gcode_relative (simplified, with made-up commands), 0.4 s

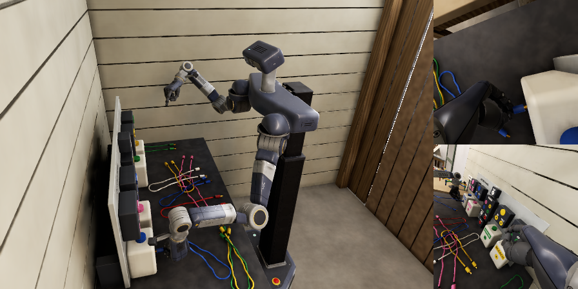R 406 -428 333, 12 32 -94, 76 58 30, 0, tips 33 78 94, 29 110 121, 6 41 64, -10 38 59, -22 37 54. L 537 356 63, 31 -72 -63, 27 -57 78, 0, tips 14 -36 124, 25 -51 125, 7 -51 126, -10 -41 58, -22 -41 52. Base. Camera 567 1184 1014, -22 -83 -51, -97 24 2

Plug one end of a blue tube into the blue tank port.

T1 G91 G1 X-0.4 Y0.1 Z0.2
T2 G91 G1 X7.3 Y1.4 Z4.6 A-0.1 B-0.3 C0.1 S0.0
T2 M100 (middle) -0.3 1.1 -0.6
T2 M100 (ring) -0.9 -0.9 -0.9
T2 M100 (little) -0.4 -0.2 -1.1
M100 (base) -0.2 0.1 0.0
